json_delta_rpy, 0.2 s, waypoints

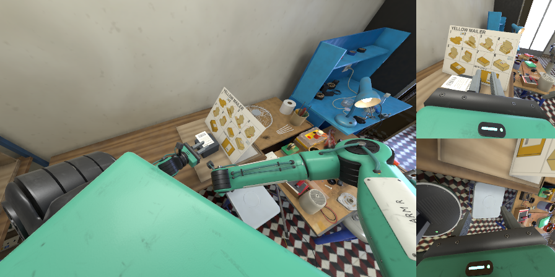R 382 82 124, 37 -7 -93, 91 -19 38, 70. L 462 269 213, 95 -27 -16, -29 -95 -10, 22. Base. Head 31 51. Camera 119 41 789, 53 32 -78, 51 -86 0

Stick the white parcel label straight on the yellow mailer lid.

{"right": {"position": {"x": -0.1, "y": -0.1, "z": 0.0}}, "left": {"position": {"x": 9.2, "y": 15.3, "z": -2.3}, "rotation": {"roll": 6.1, "pitch": -3.8, "yaw": -5.5}}}
